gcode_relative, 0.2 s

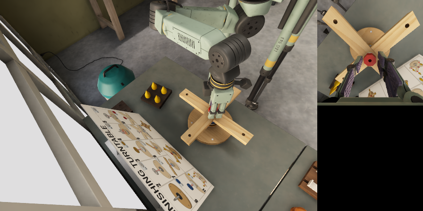R 614 148 130, 1 0 -100, 67 74 0, 41. Base. Camera 914 292 661, -27 -47 -84, -73 67 -14

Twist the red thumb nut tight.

G91 G1 X0.1 Y-0.4 Z0.2 A0.1 B0.0 C23.9 S40.9
